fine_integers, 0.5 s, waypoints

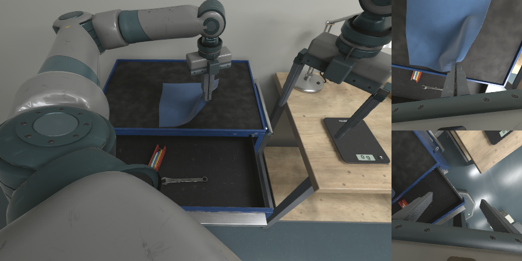R 514 96 359, 0 0 -100, 0 -100 0, 128. L 502 410 220, 0 0 -100, 91 -42 0, 3. Camera 108 57 701, 42 44 -79, 72 -69 0
51418,9583,35851,31402,-17,-31,12800,50200,40976,22009,-26452,-16932,-82,269

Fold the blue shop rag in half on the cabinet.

51405,9617,35855,31414,-8,-3,12800,42360,44373,20009,-26240,-17230,-61,541
